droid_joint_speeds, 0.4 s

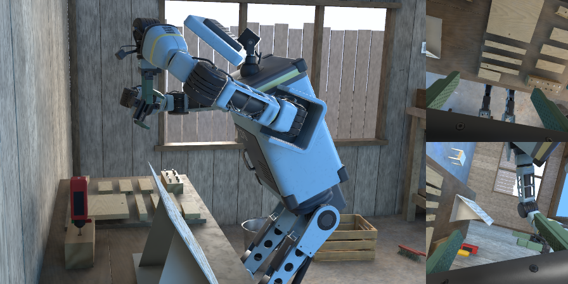R joints 97 53 -66 103 -22 64 -10, 434 -104 1116, -33 94 -12, -44 -4 90, 110. L joints 136 26 -74 86 109 -115 67, 482 128 1198, 0 0 -100, 0 -100 0, 110. Torso joints 415. Base. Camera 658 1752 1405, -23 -95 -21, -97 23 2

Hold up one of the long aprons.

[0.38, -0.20, -0.37, -0.14, -0.80, 0.38, -0.34, 0.00, 0.01, 0.00, 0.00, 0.00, 0.00, 0.00, 0.00, 0.00, -0.002, 0.000, 0.000, 0.000]
